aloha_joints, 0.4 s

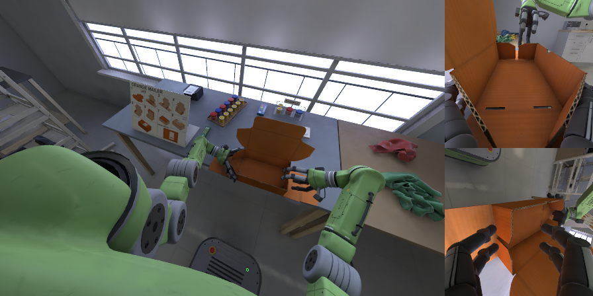R joints 14 -11 62 58 100 -139 -40, 507 -124 872, 6 69 -72, -10 72 69, 74, tips 18 -45 147, 18 45 147, -18 45 147, -18 -45 147. L joints 19 14 46 5 115 -126 16, 529 104 811, 1 -97 -22, -100 -1 0, 126, tips 19 94 133, 18 -94 134, -18 -94 134, -18 94 134. Torso joints 654. Base. Camera 103 31 1494, 56 26 -79, 41 -91 0
[0.328, 0.246, 0.811, 0.094, 2.002, -2.191, 0.281, 1.00, 0.019, 0.094, 0.133, 0.018, -0.094, 0.134, -0.018, -0.094, 0.134, -0.018, 0.094, 0.134, 0.241, -0.198, 1.073, 1.004, 1.740, -2.425, -0.695, 0.59, 0.018, -0.045, 0.147, 0.018, 0.045, 0.147, -0.018, 0.045, 0.147, -0.018, -0.045, 0.147, 0.654, 0.000, 0.000, 0.000]

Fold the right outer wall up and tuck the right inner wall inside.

[0.327, 0.247, 0.810, 0.094, 2.002, -2.191, 0.281, 1.00, 0.018, 0.093, 0.133, 0.018, -0.094, 0.134, -0.018, -0.094, 0.134, -0.018, 0.094, 0.134, 0.045, -0.295, 1.013, 1.265, 1.298, -2.247, -0.728, 0.50, 0.018, -0.038, 0.146, 0.018, 0.036, 0.146, -0.018, 0.036, 0.146, -0.018, -0.036, 0.146, 0.654, 0.000, 0.000, 0.000]
